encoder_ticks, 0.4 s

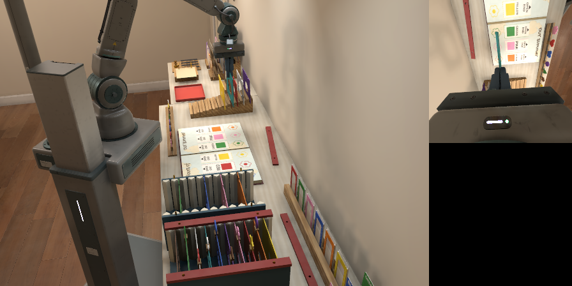R joints 33 18 -18 107 7 56 99, 371 -339 283, 0 0 -100, -46 89 0, 1. Torso joints 589. Base. Camera -981 -807 847, 79 32 -52, 34 -94 -5
2420,2252,1845,3263,2124,2687,3175,1,589,0,0,2048

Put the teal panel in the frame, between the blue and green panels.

2530,2248,1803,3273,2136,2687,3018,0,589,0,0,2048
